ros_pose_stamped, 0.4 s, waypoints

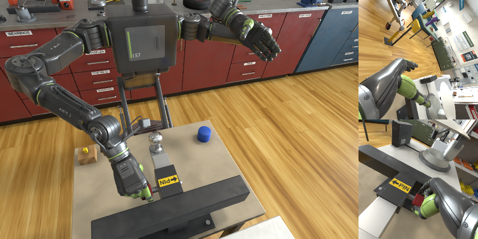R 643 -130 858, 6 30 -95, 99 7 8, 19, tips 15 25 124, 14 73 125, 6 45 63, -10 43 56, -22 42 51. L 473 261 1190, 92 -37 -10, -32 -89 33, 96, tips 15 12 123, 21 -106 124, 4 -106 125, -13 -107 122, -28 -104 102. Base. Camera 922 -158 1427, -66 27 -70, 33 94 5
right_pose: {position: {x: 0.6434, y: -0.1302, z: 0.8579}, orientation: {x: -0.671, y: -0.725, z: -0.130, w: 0.081}}
right_gripper: {position: 0.0191}
right_thumb: {thumb_x: 0.0152, thumb_y: 0.0251, thumb_z: 0.1236}
right_index: {index_x: 0.0140, index_y: 0.0731, index_z: 0.1246}
right_middle: {middle_x: 0.0064, middle_y: 0.0452, middle_z: 0.0627}
right_ring: {ring_x: -0.0100, ring_y: 0.0430, ring_z: 0.0559}
right_little: {little_x: -0.0219, little_y: 0.0417, little_z: 0.0506}
left_pose: {position: {x: 0.4726, y: 0.2606, z: 1.1898}, orientation: {x: 0.742, y: -0.017, z: 0.626, w: 0.238}}
left_gripper: {position: 0.0960}
left_thumb: {thumb_x: 0.0150, thumb_y: 0.0120, thumb_z: 0.1231}
left_index: {index_x: 0.0211, index_y: -0.1056, index_z: 0.1242}
left_middle: {middle_x: 0.0040, middle_y: -0.1062, middle_z: 0.1253}
left_ring: {ring_x: -0.0126, ring_y: -0.1069, ring_z: 0.1215}
left_little: {little_x: -0.0281, little_y: -0.1044, little_z: 0.1022}
base: {forward: 0.0000, left: 0.0000, turn_left: 0.000}

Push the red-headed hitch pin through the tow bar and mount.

right_pose: {position: {x: 0.6431, y: -0.1081, z: 0.8585}, orientation: {x: -0.671, y: -0.725, z: -0.133, w: 0.082}}
right_gripper: {position: 0.0040}
right_thumb: {thumb_x: 0.0203, thumb_y: 0.0661, thumb_z: 0.1046}
right_index: {index_x: 0.0238, index_y: 0.0253, index_z: 0.1010}
right_middle: {middle_x: 0.0064, middle_y: 0.0453, middle_z: 0.0627}
right_ring: {ring_x: -0.0105, ring_y: 0.0433, ring_z: 0.0560}
right_little: {little_x: -0.0215, little_y: 0.0417, little_z: 0.0506}
left_pose: {position: {x: 0.4722, y: 0.2608, z: 1.1901}, orientation: {x: 0.742, y: -0.017, z: 0.627, w: 0.238}}
base: {forward: 0.0000, left: 0.0001, turn_left: 0.001}
